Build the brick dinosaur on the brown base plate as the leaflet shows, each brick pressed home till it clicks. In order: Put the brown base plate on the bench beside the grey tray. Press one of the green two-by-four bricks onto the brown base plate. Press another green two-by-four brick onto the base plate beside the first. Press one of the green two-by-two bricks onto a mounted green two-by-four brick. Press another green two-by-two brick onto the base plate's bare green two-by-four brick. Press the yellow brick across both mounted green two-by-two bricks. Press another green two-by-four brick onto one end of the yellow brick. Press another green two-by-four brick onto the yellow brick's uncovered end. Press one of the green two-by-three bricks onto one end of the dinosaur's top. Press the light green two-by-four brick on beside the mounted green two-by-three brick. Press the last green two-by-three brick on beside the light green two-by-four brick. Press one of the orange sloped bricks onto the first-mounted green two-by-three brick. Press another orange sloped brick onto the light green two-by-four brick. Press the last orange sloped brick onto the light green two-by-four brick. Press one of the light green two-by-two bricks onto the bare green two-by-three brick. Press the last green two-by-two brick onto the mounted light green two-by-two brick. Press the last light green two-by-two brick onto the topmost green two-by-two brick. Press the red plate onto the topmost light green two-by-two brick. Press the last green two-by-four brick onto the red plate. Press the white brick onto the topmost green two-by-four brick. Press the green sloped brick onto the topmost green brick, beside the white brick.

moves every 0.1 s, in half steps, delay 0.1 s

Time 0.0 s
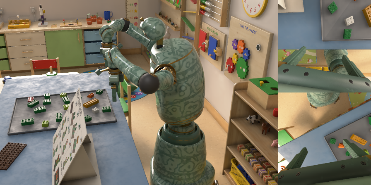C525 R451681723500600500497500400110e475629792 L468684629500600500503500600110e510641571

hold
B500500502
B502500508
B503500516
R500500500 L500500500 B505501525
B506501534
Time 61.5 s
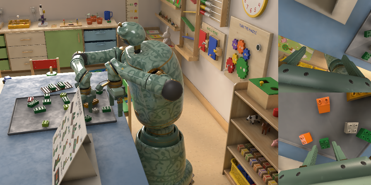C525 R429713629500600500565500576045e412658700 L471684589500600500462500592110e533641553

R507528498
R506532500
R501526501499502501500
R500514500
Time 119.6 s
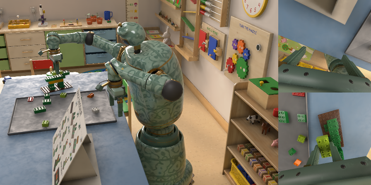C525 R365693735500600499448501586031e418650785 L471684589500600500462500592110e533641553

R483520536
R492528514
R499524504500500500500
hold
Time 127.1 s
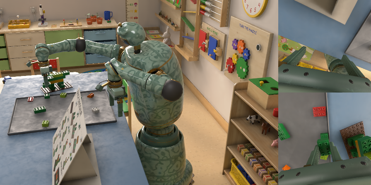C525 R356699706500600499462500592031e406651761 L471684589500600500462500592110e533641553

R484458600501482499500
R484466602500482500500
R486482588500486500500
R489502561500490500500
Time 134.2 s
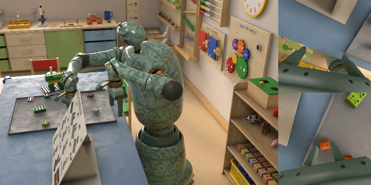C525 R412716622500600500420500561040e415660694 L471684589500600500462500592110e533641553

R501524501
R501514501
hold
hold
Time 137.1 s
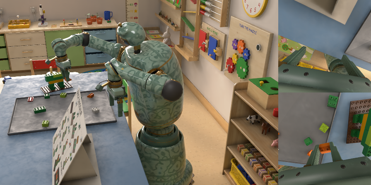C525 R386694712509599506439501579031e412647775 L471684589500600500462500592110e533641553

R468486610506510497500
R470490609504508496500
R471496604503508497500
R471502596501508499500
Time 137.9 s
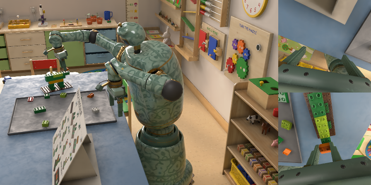C525 R375693747514599508448501585031e422649790 L471684589500600500462500592110e533641553

hold
hold
hold
R501502501501500501500
R500504503503500500500
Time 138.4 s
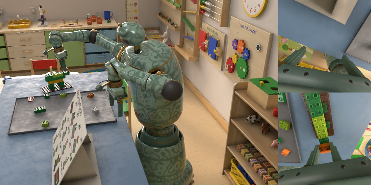C525 R375693747513599509447500585031e423649790 L471684589500600500462500592110e533641553

R502506504
R503506503
R504506501
R501504499
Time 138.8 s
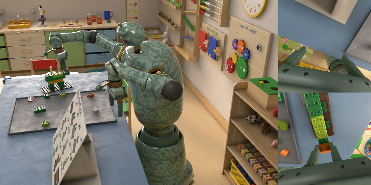C525 R376695748514599510448499585031e423649790 L471684589500600500462500592110e533641553

R499504499
R496506499
R494508497
R494508497
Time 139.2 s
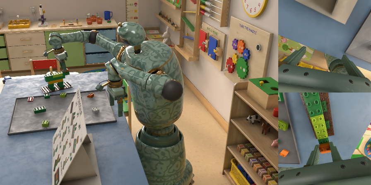C525 R375695747514599510448499585031e422649790 L471684589500600500462500592110e533641553

R496502499
R497498500
hold
hold
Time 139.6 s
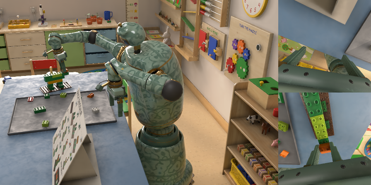C525 R374695747514599510448499585031e422649789 L471684589500600500462500592110e533641553

R503498500
hold
hold
R501498501500500500514
hold
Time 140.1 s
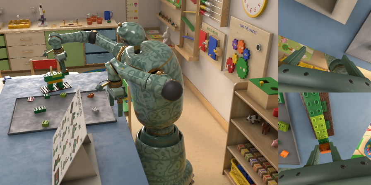C525 R375695747514599510447499585031e422649790 L471684589500600500462500592110e533641553

hold
hold
R500494500
R501476499
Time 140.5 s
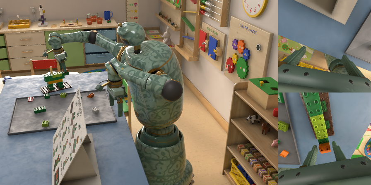C525 R375695747514599510448499585045e422649790 L471684589500600500462500592110e533641553

R503462500500504500524
R506466500493516499500
R507482498486526495500
R507492498481532494500
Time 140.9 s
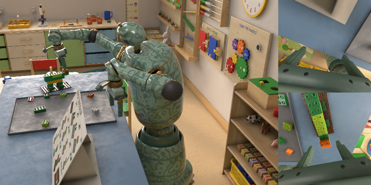C525 R375689747516599503456504590069e423648790 L471684589500600500462500592110e533641553

R507494498480534495500
R508494500480534498500
R508496500480534498500
R507496498480534498500
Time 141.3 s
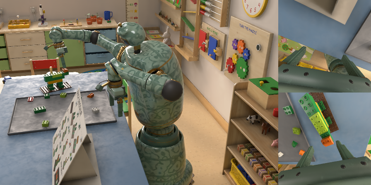C525 R377688747517597485480518596069e426652795 L471684589500600500462500592110e533641553

R507496498480534501500
R506496500482534502500
R507496501482534502500
R506498500480532504500
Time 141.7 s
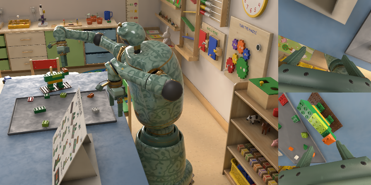C525 R378688746510594469504531595069e432657800 L471684589500600500462500592110e533641553

R504498501479532505500
R504498501480534506500
R504496501483534506500
R503498503482534508500
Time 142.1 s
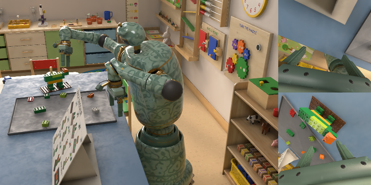C525 R378687746497589455524544586069e440661806 L471684589500600500462500592110e533641553

R503498503482534508500
R503496503483534509500
R502496504485534510500
R502498504485534513500
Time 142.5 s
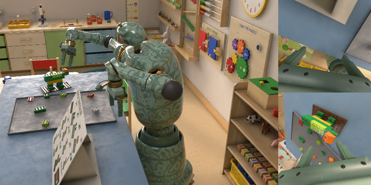C525 R379687747478582448540556572069e450665811 L471684589500600500462500592110e533641553

R500498506485534513500
R500498506485532513500
R500498506486532515500e544528511 Le500500500
R502498507488534516500
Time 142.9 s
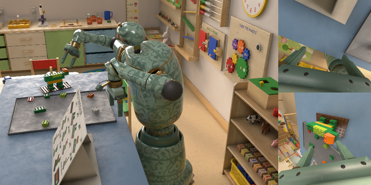C525 R379686748458574447549568555069e460670814 L471684589500600500462500592110e533641553

R502498507488534516500
R500500508489534515500
R500502508491532516500
R500512508493526513500
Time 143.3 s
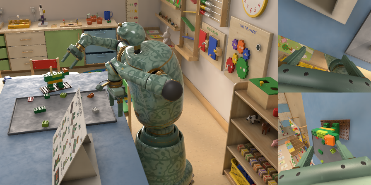C525 R379686749438564454552577537069e468674816 L471684589500600500462500592110e533641553

R500522506497518509500e524518501
R500536503499508504500
R500540500499502501500
R501528501
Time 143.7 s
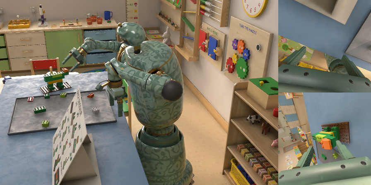C525 R379693750432560458551580531069e473677816 L471684589500600500462500592110e533641553

R503510500
hold
hold
R493506493
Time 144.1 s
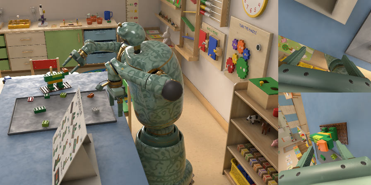C525 R379694750432560458551580531069e473677816 L471684589500600500462500592110e533641553

R485514486
R483518486
R487512491
R494506495
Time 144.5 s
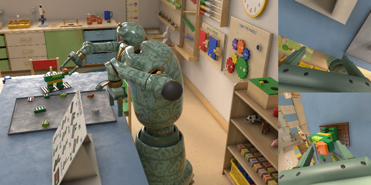C525 R376697748432560458551580531069e469676816 L471684589500600500462500592110e533641553

R499502499500500500460
R500500500500500500460
R499500499500500500460
R499500499500500500460
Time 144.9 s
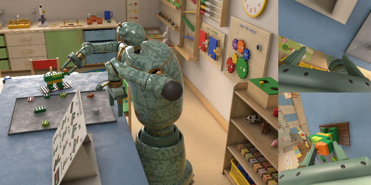C525 R375698747432560458551580531050e469676816 L471684589500600500462500592110e533641553

R500500500500500500460
R501500501500500500460
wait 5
R500502500499500501500
R501506501497500503500
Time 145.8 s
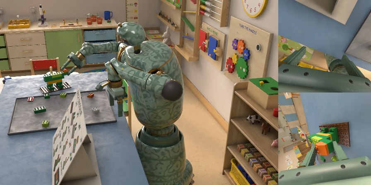C525 R375698747431559458550581531050e469676816 L471684589500600500462500592110e533641553

hold
R501506501
R500504500501500499500
R500502500
hold
R500500500501500499518
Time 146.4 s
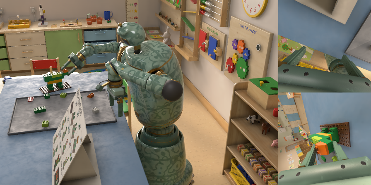C525 R375698747430558457549582530050e470677816 L471684589500600500462500592110e533641553

hold
hold
hold
R503498503
R510492507
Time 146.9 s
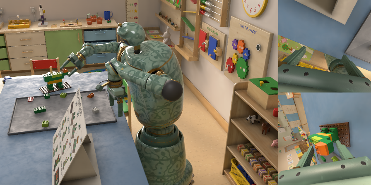C525 R375698747431558457549581530068e470676816 L471684589500600500462500592110e533641553

R520484511
R524480512
R522482512e523514499
R513490507
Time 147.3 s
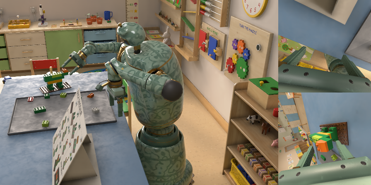C525 R379695749431558457550581530068e474678816 L471684589500600500462500592110e533641553

hold
R500498500
hold
R500494500
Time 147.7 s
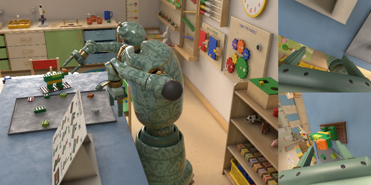C525 R380694750431558457550581530068e475679816 L471684589500600500462500592110e533641553

R501476501
R503458497500500500476
R506456481503500497500
R511464461505498491500
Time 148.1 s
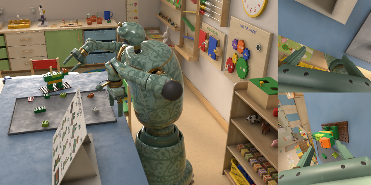C525 R380689749431558458550581530046e472677816 L471684589500600500462500592110e533641553

R520476434509494484500
R528488411513492480500
R532498398515492478500
R532508398515492478500
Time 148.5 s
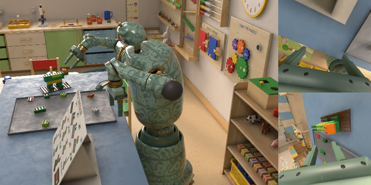C525 R385685734440569460557572538044e454667813 L471684589500600500462500592110e533641553

R532518401515492478500
R532526404518492478500
R531528403518492478500e393448422 Le500500500
R531530403516492480500e401450410
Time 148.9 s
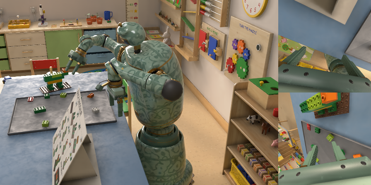C525 R391689714454582466565557549044e430657799 L471684590500600500462500592110e533641553

R531530406516492480500e410456403
R531534406516492480500e418464391
R531534406516492480500
R532532404516492480500
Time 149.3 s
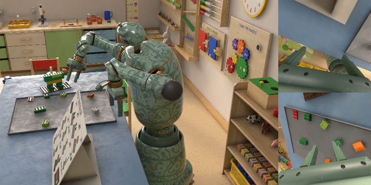C525 R397696693469591474570541559044e413649777 L471684589500600500462500592110e533641553

R532534407518492478500
R529536407516492480500
R531538408518492481500
R531536408518492481500
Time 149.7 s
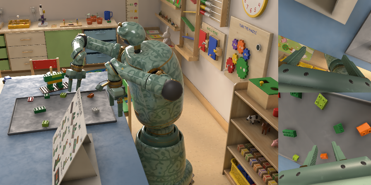C525 R404704674484598486571522567044e404648751 L471684589500600500462500592110e533641553

R530534413516492482500
R526532420515492484500
R520526437511494488500
R515520454507496490500
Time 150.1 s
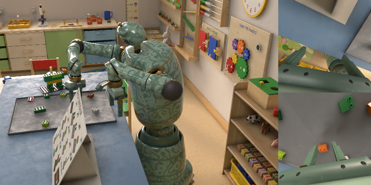C525 R410711656497600498569504572044e403650728 L471684589500600500462500592110e533641553

R508510477
hold
hold
hold
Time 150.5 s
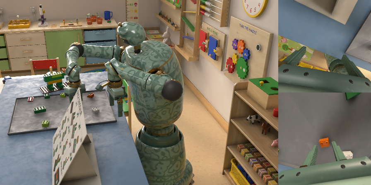C525 R411713652500600500568500573044e404651724 L471684589500600500462500592110e533641553

R501516499500502500500
R501532499501504501500
R503534500
R503526500
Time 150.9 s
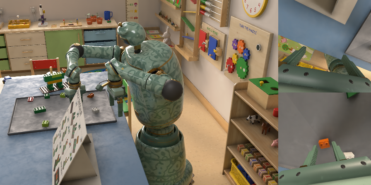C525 R411718652500600501570500572044e403654723 L471684589500600500462500592110e533641553

R503514500
R500504500
hold
R501498501500500500460
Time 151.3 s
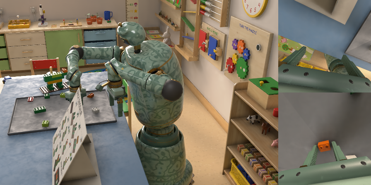C525 R412720652500600501570500572044e403655723 L471684589500600500462500592110e533641553

R501498501500500500460
R500500500500500500460
R500500500500500500490
R501488501500500500490
R500466503500500500490
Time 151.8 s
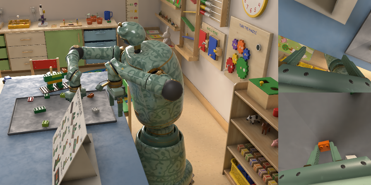C525 R412720652500600501570500572031e403655723 L471684589500600500462500592110e533641553

R492450520499492499500
R479448546499478499500
R466454572500468500500
R460458586500464500500
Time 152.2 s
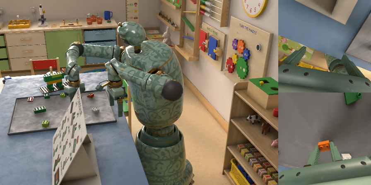C525 R408711658500600500562500578031e403649733 L471684589500600500462500592110e533641553

R459460591500462500500
R458462592500460500500e513468586
R455464592503460500500
R455466592503460500500
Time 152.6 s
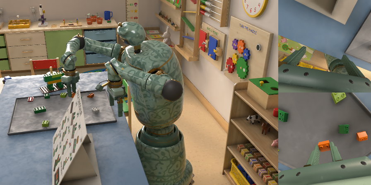C525 R399703676500600499538501592031e405643751 L471684589500600500462500592110e533641553

R456466593500462500500
R456468593500462500500
R455470595500460500500
R454472594501460501500
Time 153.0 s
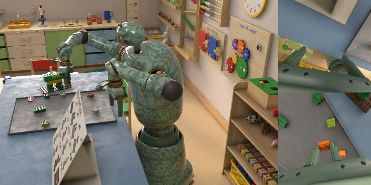C525 R390696696500600500511500599031e411641768 L471684589500600500462500592110e533641553

R454472594501462501500
R454472594500462500500
R455474595500460500500
R455476595501460501500
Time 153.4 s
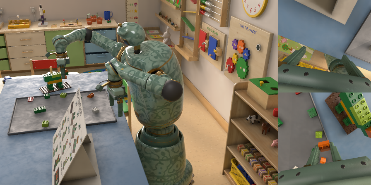C525 R380691715500600499483501598031e417640780 L471684589500600500462500592110e533641553

R452482595501462501500
R452488595501462501500
R458500586501466501500
R468510566501474501500
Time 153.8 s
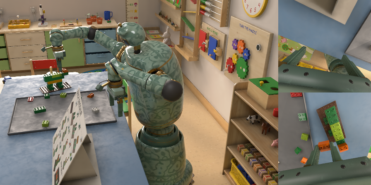C525 R370687735500600499456501590031e422641787 L471684589500600500462500592110e533641553

R480520539501484501500
R491526516
R499524504
R500512500
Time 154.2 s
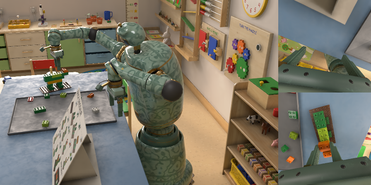C525 R367692742500600500448500585031e423644789 L471684589500600500462500592110e533641553

hold
hold
hold
R496502499
R491506497501502501500
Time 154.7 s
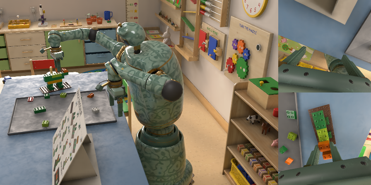C525 R366693742500600500448500585031e422644788 L471684589500600500462500592110e533641553

R494508497
R499506501
R503504503
hold
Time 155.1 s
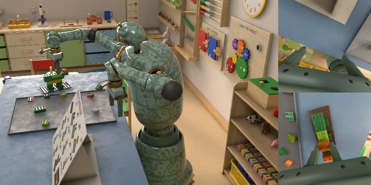C525 R365695742499600501448499586031e422645788 L471684589500600500462500592110e533641553

R503500500
R503502497
R501508499
R500516500
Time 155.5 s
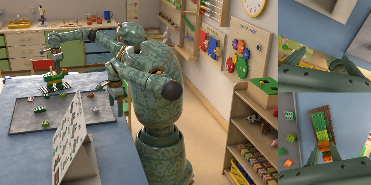C525 R366695741499600501448499586031e422645788 L471684589500600500462500592110e533641553

R499522501
R499524501
hold
R500520503
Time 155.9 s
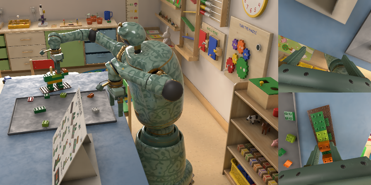C525 R366696741498600501448499586031e422645788 L471684589499600500462500592110e533641553

R500510503
R500500503
R500498503
hold
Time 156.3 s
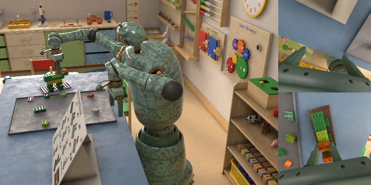C525 R365696742499600501448499586031e422645788 L471684589500600500462500592110e533641553

hold
hold
R501498499500500500514
hold
hold
